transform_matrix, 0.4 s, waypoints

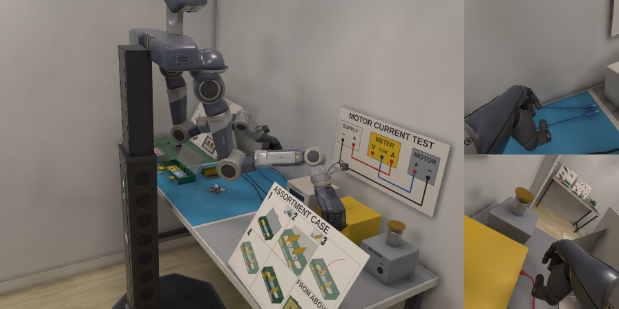R 393 -551 105, 4 0 -100, -6 -100 0, 13, tips 17 27 106, 17 67 107, 7 44 74, -10 40 66, -21 39 60. L 465 -32 135, 17 -17 -97, -96 -26 -12, 12, tips 17 -28 106, 18 -66 107, 6 -43 74, -10 -40 66, -22 -39 60. Base. Camera -425 -1477 811, 40 84 -36, 91 -42 4
right matrix: 0.998 -0.055 0.043 0.393 -0.055 -0.998 0.002 -0.551 0.042 -0.004 -0.999 0.105; gripper: 0.013; thumb: 0.017 0.027 0.106; index: 0.017 0.067 0.107; middle: 0.007 0.044 0.074; ring: -0.010 0.040 0.066; little: -0.021 0.039 0.060
left matrix: 0.229 -0.958 0.173 0.465 -0.950 -0.258 -0.174 -0.032 0.211 -0.125 -0.970 0.135; gripper: 0.012; thumb: 0.017 -0.028 0.106; index: 0.018 -0.066 0.107; middle: 0.006 -0.043 0.074; ring: -0.010 -0.040 0.066; little: -0.022 -0.039 0.060
base: 0.000 0.000 0.000

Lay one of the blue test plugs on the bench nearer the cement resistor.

right matrix: 0.998 -0.055 0.043 0.393 -0.055 -0.998 0.002 -0.551 0.043 -0.004 -0.999 0.105; thumb: 0.018 0.026 0.106; index: 0.017 0.066 0.107
left matrix: 0.093 -0.995 0.032 0.503 -0.966 -0.098 -0.241 -0.119 0.243 -0.009 -0.970 0.065; gripper: 0.013; middle: 0.006 -0.043 0.075; little: -0.022 -0.039 0.059
